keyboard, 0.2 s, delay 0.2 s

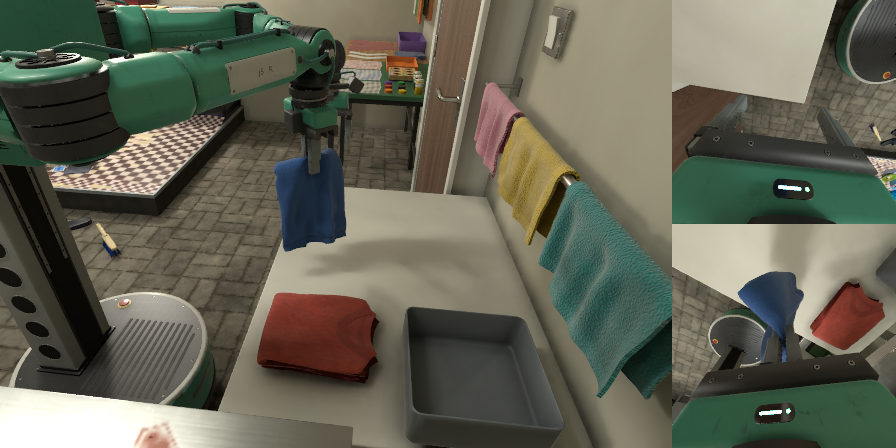R -39 332 708, 2 100 0, 58 -1 -82, 7. L -18 399 1014, 0 100 0, -99 0 10, 105. Base. Camera 571, 1 55 84, 100 -3 0

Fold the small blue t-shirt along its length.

R> d2 r1 s10 e7 x1
